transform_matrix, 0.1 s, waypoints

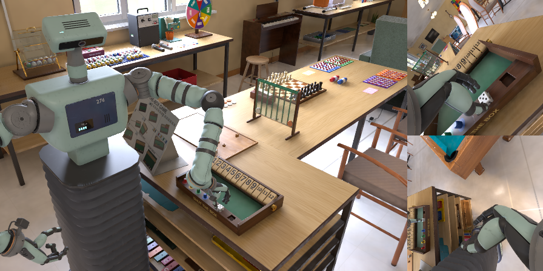R 420 -294 261, -33 91 -27, 53 -6 -85, 28, tips 13 11 104, 13 67 105, 5 37 62. L 451 293 68, -1 3 -100, -5 -100 -3, 34, tips 13 -16 105, 20 -62 106, 6 -62 106. Base. Camera 1163 -469 973, -63 59 -50, 68 73 1
right matrix: 0.784 0.525 -0.331 0.420 0.420 -0.058 0.906 -0.294 0.457 -0.849 -0.266 0.261; gripper: 0.028; thumb: 0.013 0.011 0.104; index: 0.013 0.067 0.105; middle: 0.005 0.037 0.062
left matrix: 0.999 -0.052 -0.008 0.451 -0.052 -0.998 0.026 0.293 -0.009 -0.026 -1.000 0.068; gripper: 0.034; thumb: 0.013 -0.016 0.105; index: 0.020 -0.062 0.106; middle: 0.006 -0.062 0.106
base: 0.000 0.000 0.000

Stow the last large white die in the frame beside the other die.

right matrix: 0.784 0.525 -0.330 0.420 0.421 -0.058 0.905 -0.293 0.456 -0.849 -0.267 0.261; gripper: 0.029; middle: 0.005 0.037 0.063
left matrix: 0.999 0.051 -0.011 0.437 0.051 -0.998 0.027 0.307 -0.010 -0.027 -1.000 0.098; gripper: 0.036; thumb: 0.013 -0.015 0.105; index: 0.020 -0.063 0.106; middle: 0.006 -0.063 0.106
